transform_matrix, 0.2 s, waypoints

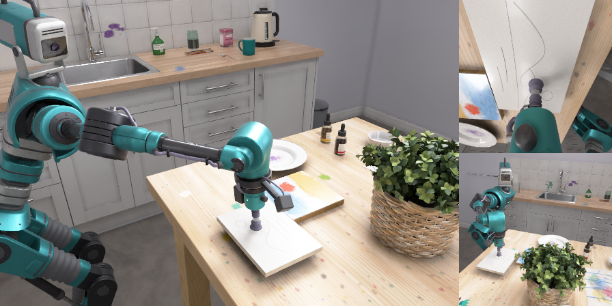R 373 -671 31, 5 -5 -100, -96 -27 -3, 0. Camera 52 -1148 502, 43 78 -47, 87 -49 -2
matrix: 0.265 -0.963 0.047 0.373 -0.962 -0.267 -0.053 -0.671 0.064 -0.031 -0.997 0.031; gripper: 0.000

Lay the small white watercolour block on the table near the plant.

matrix: 0.265 -0.963 0.049 0.373 -0.962 -0.267 -0.055 -0.671 0.066 -0.033 -0.997 0.019
